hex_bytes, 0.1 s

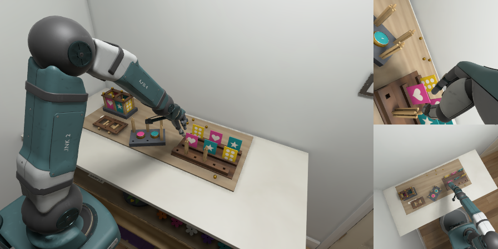R 12 566 681, 35 94 -3, 16 -2 99, 14, tips 15 26 124, 15 68 126, 7 43 74. Base. Camera 724, 3 62 79, 100 -4 0

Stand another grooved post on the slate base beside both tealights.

6FD7A785584E8368ABD9A800800800800800800800800800800800800
